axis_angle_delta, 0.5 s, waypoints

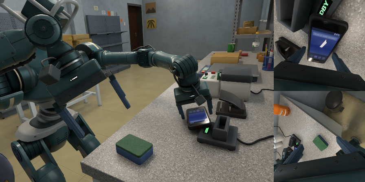R 486 -192 160, 39 19 -90, -62 -67 -41, 110. L 613 162 31, 11 38 -92, -91 -32 -24, 88. Camera 746 -454 345, -50 80 -33, 86 51 -7

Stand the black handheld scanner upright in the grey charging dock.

right position: 0.0 0.0 0.0
left position: -0.1 0.2 -0.2; rotation: -0.58 -0.62 -0.53 0.1; gripper: 4.8
